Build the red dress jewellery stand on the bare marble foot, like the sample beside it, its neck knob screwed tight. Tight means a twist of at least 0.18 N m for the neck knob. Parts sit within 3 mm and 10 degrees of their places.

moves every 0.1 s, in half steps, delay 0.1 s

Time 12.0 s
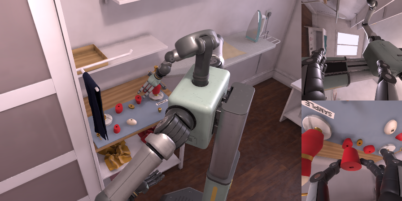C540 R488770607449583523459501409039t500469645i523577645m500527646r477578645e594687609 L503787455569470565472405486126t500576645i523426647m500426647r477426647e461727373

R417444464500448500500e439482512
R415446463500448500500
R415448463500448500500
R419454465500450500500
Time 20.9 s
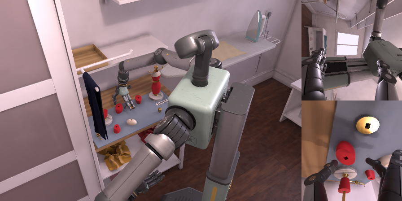C540 R442802600485595473587500450070t500455645i523600632m500543646r477603629e515698587 L503788455569469565472405486126t500576645i523426647m500426647r477426647e461727373

R476514480513500493500
R483520486514500491500
R495518502514500491500
R507514517515500494500
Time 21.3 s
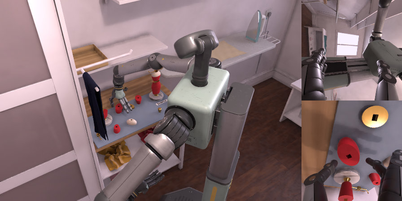C540 R437805597490598481587499450072t500454645i523600631m500544646r477603629e507701578 L503788455569469565472405486126t500576645i523426647m500426647r477426647e461726373

R512512520514500496500
R513512518509500496500
R509506509506500497500
hold
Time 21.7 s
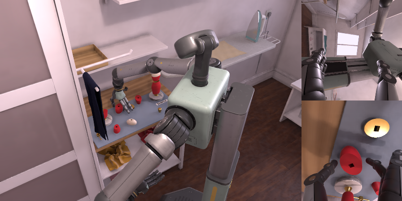C540 R439809602494599490587500450072t500454645i523600632m500544646r477603629e504704573 L503788455569469565472405486126t500576645i523426647m500426647r477426647e461726373

hold
hold
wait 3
R507496499
hold
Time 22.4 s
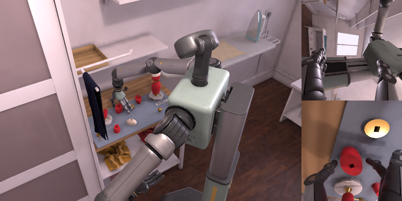C540 R439809602495599491587500450072t500454645i523600631m500544646r477603629e504704573 L503788455569469565472405486126t500576645i523426647m500426647r477426647e461726373

hold
hold
Rt500502500i500503498m500498500
R505500498t500506500m500494500
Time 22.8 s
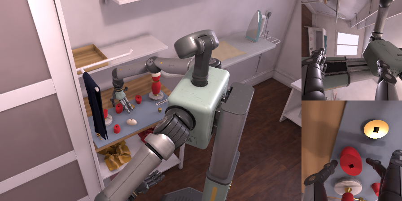C540 R439809602495599491587500450072t500454645i523600631m500544646r477603629e504704573 L503788455569469565472405486126t500576645i523426647m500426647r477426647e461726373

Rt500509500m500491500
Rt500511500m500489500
Rt500512500m500489500
Rt500505500m500497500
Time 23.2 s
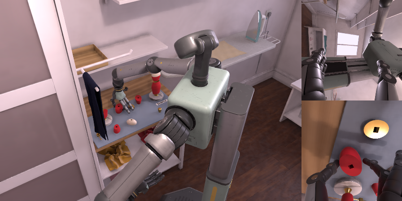C540 R439809602495599491587500450053t500463645i523602629m500534646r477603629e504704573 L503788455569469565472405486126t500576645i523426647m500426647r477426647e461726373

Rt500503499i500499501m500494499r500499501
Rt500508498i500494505m500484496r500496503
Rt500514497m500476493r500493506
R504496497i500494505r500494505
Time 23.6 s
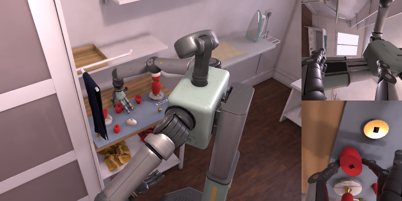C540 R439809602495599491587500450048t500465644i523600632m500531646r477600632e504704573 L503788455569469565472405486126t500576645i523426647m500426647r477426647e461726373

R504486497t500518496i500494505m500476493r500494505
R504476497i500493505r500494505
R503480499i500493505r500493505
Ri500493504
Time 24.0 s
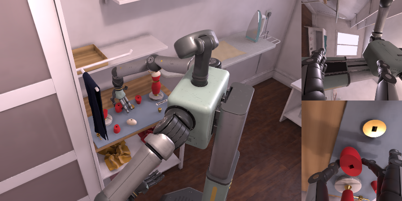C540 R439806602495599491587500450047t500466645i523592638m500530646r477593637e505701575 L503788455569469565472405486126t500576645i523426647m500426647r477426647e461726373

Ri500493504
Ri500494504r500497502
R506496497i500494503
R517488482
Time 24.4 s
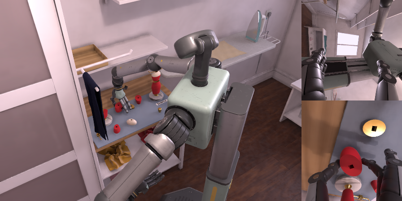C540 R439806601495599491587500450047t500466645i523585642m500530646r477588640e505701575 L503788455569469565472405486126t500576645i523426647m500426647r477426647e461726373

R528478465500502500500
R542468448500504500500i500497501e553470565
R551462435498506499500e562474563
R555460427497508501500e561474556
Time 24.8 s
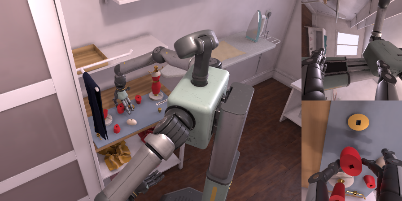C540 R445801593494599492585500448047t500466645i523579644m500530646r477587641e513695586 L503788455569469565472405486126t500576645i523426647m500426647r477426647e461726373

R558462422499512502500e552480546
R561464421500514500500e547482535
R564466419498514499500
R563470421498514499500
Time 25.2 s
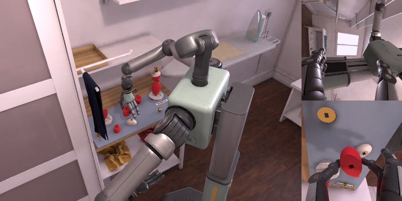C540 R458793576492599492580501440047t500466645i523579645m500530646r477587641e526689598 L503788455569469565472405486126t500576645i523426647m500426647r477426647e461726373

R564474423498514499500
R562476427498512499500
R560480430499510497500
R550482441499506497500
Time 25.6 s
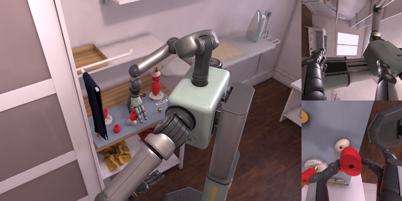C540 R471788559492599493574501432047t500466645i523579645m500530646r477587641e533688602 L503788455569469565472405486126t500576645i523426647m500426647r477426647e461726373

R537488456
R521494477
hold
hold
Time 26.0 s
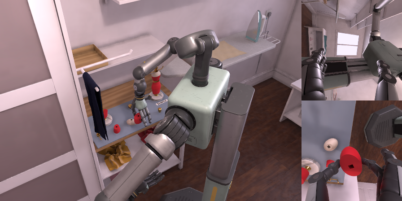C540 R478786551493599493572500431047t500466645i523579645m500530646r477587641e534688602 L503788455569469565472405486126t500576645i523426647m500426647r477426647e461727373

hold
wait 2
R500498500
hold
R500498500
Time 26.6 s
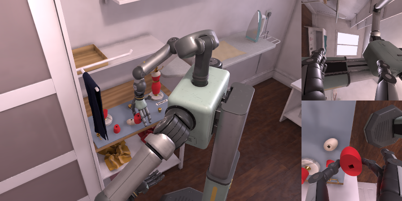C540 R477786551493599492572500431047t500466645i523579645m500530646r477587641e534688602 L503788455569469565472405486126t500576645i523426647m500426647r477426647e461727373

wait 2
B501500500
B507497500
B518492501
B531486503
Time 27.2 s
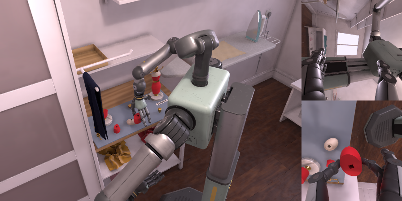C540 R477785552493599493573500431047t500466645i523579645m500530646r477587641e533688603 L503787455569469565472405485126t500576645i523426647m500426647r477426647e460727373

B540482504
B546479503
B548478503
B548478504
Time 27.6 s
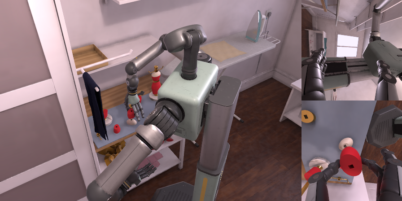C540 R464786566493599492573500432047t500466645i523579645m500530646r477587641e521689616 L491788470569469566472405485126t500576645i523426647m500426647r477426647e450727387

B541482504
B532486503
B520491501
B508496500
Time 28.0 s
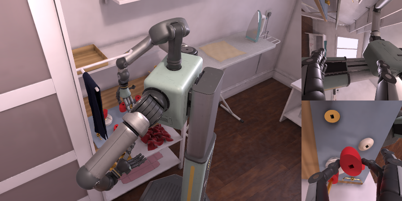C540 R450786581493599492574500433047t500466645i523579645m500530646r477587641e506688632 L478788485568470567472405485126t500576645i523426647m500426647r477426647e438726401

hold
hold
hold
hold
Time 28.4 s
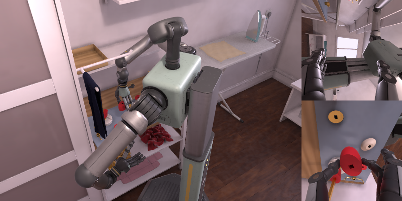C540 R450785582493599492574500433047t500466645i523579645m500530646r477587641e505688634 L478787486568470567472405485126t500576645i523426647m500426647r477426647e436726403

hold
hold
hold
hold
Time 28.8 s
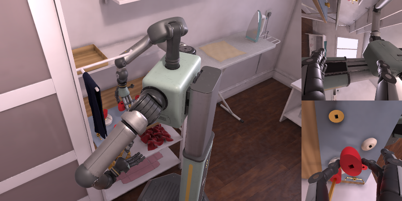C540 R449786582493599492574500433047t500466645i523579645m500530646r477587641e505688633 L477788486568469567472405485126t500576645i523426647m500426647r477426647e436727403

hold
R500472500
R498442499
R496418500500504500500e500446500
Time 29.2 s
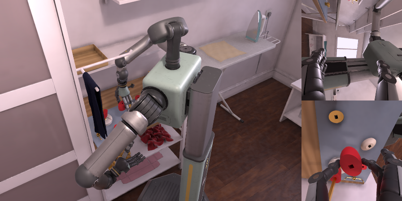C540 R449783582493599492574500433047t500466645i523579645m500530646r477587641e505687634 L477788486568469567472405485126t500576645i523426647m500426647r477426647e436727403

R490404497500510500500e496414495
R482400495500514500500e490404485
R475402491500516500500e488408477
R460404486502518501500e478420469
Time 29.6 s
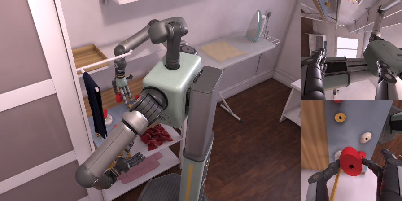C540 R446764581492599493569500428047t500466645i523579645m500530646r477587641e505671633 L477788486568469567472405485126t500576645i523426647m500426647r477426647e436727403

R447414484502518501500e467426456
R434426483500516500500e459442451
R425440483500514500500e451462449
R420466482500510500500e443482447
